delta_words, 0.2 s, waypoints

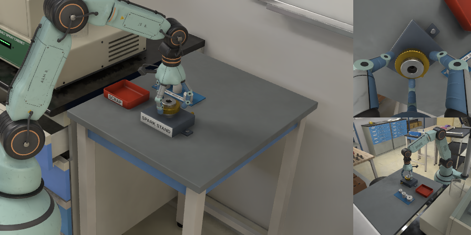R 36 983 1642, 0 100 1, 51 -1 86, 83, tips 0 -49 146, 43 25 147, -43 24 146. Base. Camera 1058, 3 53 85, 100 -6 0

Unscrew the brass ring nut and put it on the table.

R away 1 cw 27 open 1t500500500i500500500m500500500 B500500500
